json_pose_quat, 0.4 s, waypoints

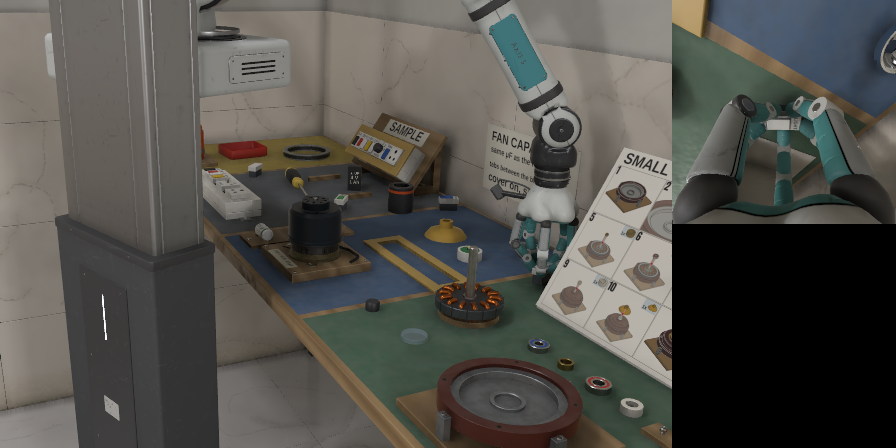R 449 -466 41, 1 -1 -100, 68 -73 2, 27, tips 0 -19 145, 17 -6 146, 17 22 146, -11 15 147, -30 -10 146. Base. Camera -742 -1060 544, 69 64 -32, 68 -73 2
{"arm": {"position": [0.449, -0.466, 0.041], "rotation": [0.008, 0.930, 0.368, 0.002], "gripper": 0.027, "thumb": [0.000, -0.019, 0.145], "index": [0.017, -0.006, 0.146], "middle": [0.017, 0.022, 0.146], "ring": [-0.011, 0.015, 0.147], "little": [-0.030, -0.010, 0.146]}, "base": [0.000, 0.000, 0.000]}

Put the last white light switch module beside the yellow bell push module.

{"arm": {"position": [0.461, -0.432, 0.107], "rotation": [0.111, 0.930, 0.346, 0.047], "gripper": 0.013, "thumb": [0.000, -0.012, 0.143], "index": [0.007, -0.002, 0.141], "middle": [0.009, 0.013, 0.141], "ring": [-0.002, 0.003, 0.139], "little": [-0.020, -0.006, 0.142]}}
